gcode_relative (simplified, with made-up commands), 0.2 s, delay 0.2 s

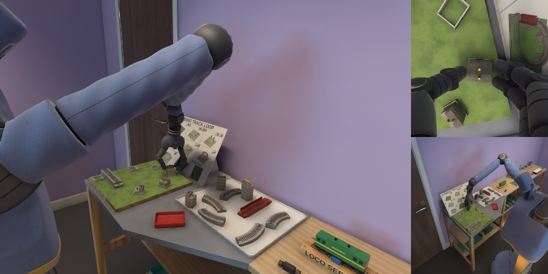R 717 141 67, -1 19 -98, 94 -34 -7, 42, tips 0 -32 176, 15 32 178, -15 33 178. Camera 98 -824 566, 63 72 -29, 76 -66 2

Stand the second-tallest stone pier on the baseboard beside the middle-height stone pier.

G91 G1 X-8.7 Y-26.8 Z23.1 A0.2 B-5.0 C-5.0 S44.2
M100 (thumb) 0.0 -2.3 0.1
M100 (index) 0.0 1.1 0.1
